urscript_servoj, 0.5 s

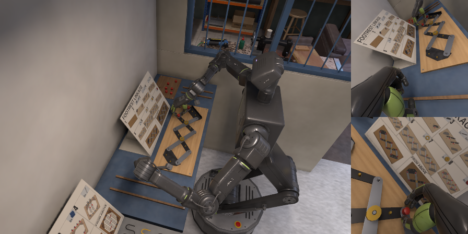R joints 80 58 -97 126 44 -60 63, 438 -169 842, 0 0 -100, 95 31 0, 24, tips 15 27 124, 24 66 125, 6 66 126, -10 40 62, -22 40 56. L joints 43 47 -11 85 -97 100 129, 490 339 920, 0 0 -100, -38 93 0, 18, tips 17 -24 106, 17 -70 108, 6 -43 74, -10 -40 66, -21 -39 60. Torso joints 367. Base. Camera 270 936 1950, 12 -69 -71, -98 -21 4
servoj([1.4013, 1.0141, -1.6990, 2.1941, 0.7649, -1.0437, 1.0974]) # right
rq_move(190) # right
set_thumb([0.015, 0.027, 0.124]) # right
set_index([0.024, 0.066, 0.125]) # right
set_middle([0.006, 0.066, 0.126]) # right
set_ring([-0.010, 0.040, 0.062]) # right
set_little([-0.022, 0.040, 0.056]) # right
servoj([0.7517, 0.8123, -0.2003, 1.4783, -1.6923, 1.7534, 2.2515]) # left
rq_move(208) # left
set_thumb([0.017, -0.024, 0.106]) # left
set_index([0.017, -0.070, 0.108]) # left
set_middle([0.006, -0.043, 0.074]) # left
set_ring([-0.010, -0.040, 0.066]) # left
set_little([-0.021, -0.039, 0.060]) # left
set_torso([0.367])
set_base([0.000, 0.000, 0.0000])

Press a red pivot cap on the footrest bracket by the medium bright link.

servoj([1.4950, 1.0782, -1.6410, 2.1819, 0.9468, -1.0586, 0.9595]) # right
set_thumb([0.014, 0.026, 0.124]) # right
set_index([0.024, 0.067, 0.125]) # right
set_middle([0.006, 0.067, 0.126]) # right
set_ring([-0.010, 0.040, 0.066]) # right
set_little([-0.021, 0.039, 0.059]) # right
set_thumb([0.016, -0.023, 0.106]) # left
set_index([0.017, -0.071, 0.108]) # left
set_ring([-0.010, -0.040, 0.065]) # left
set_base([0.000, 0.000, -0.0002])
